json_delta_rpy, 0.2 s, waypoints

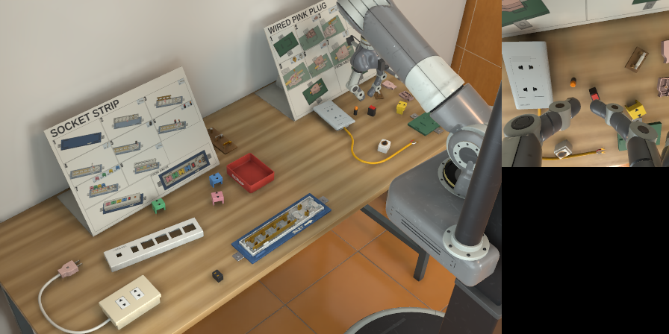R 615 -227 88, -1 -5 -100, -12 -99 5, 12, tips 0 -19 175, 30 125 157, 0 17 178, -30 125 157. Base. Camera -527 1008 1318, 60 -42 -68, -58 -82 0

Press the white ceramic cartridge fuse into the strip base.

{"arm": {"position": {"x": 18.9, "y": -43.8, "z": -1.5}, "rotation": {"roll": -0.4, "pitch": -0.4, "yaw": -8.8}, "thumb": {"thumb_x": 0.0, "thumb_y": -0.3, "thumb_z": -0.1}, "index": {"index_x": 0.0, "index_y": 0.0, "index_z": 0.8}, "middle": {"middle_x": 0.0, "middle_y": 0.0, "middle_z": -0.1}, "ring": {"ring_x": 0.0, "ring_y": 0.0, "ring_z": 0.5}}}
